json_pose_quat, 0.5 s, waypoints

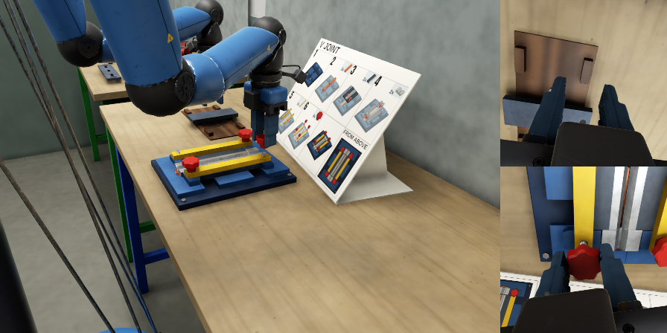R 468 -50 946, 0 0 -100, -3 100 0, 34. L 491 216 961, 0 0 -100, -99 17 0, 37. Base. Camera -58 -713 1303, 53 72 -45, 81 -59 1
{"right": {"position": [0.468, -0.050, 0.946], "rotation": [0.001, 0.013, -1.000, 0.002], "gripper": 0.034}, "left": {"position": [0.491, 0.216, 0.961], "rotation": [0.000, 0.645, -0.765, 0.000], "gripper": 0.037}, "base": [0.000, 0.000, 0.000]}

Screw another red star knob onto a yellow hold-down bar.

{"right": {"position": [0.469, -0.050, 0.938], "rotation": [0.000, 0.012, -1.000, 0.001], "gripper": 0.024}, "left": {"position": [0.491, 0.215, 0.961], "rotation": [0.004, 0.645, -0.764, -0.003]}}
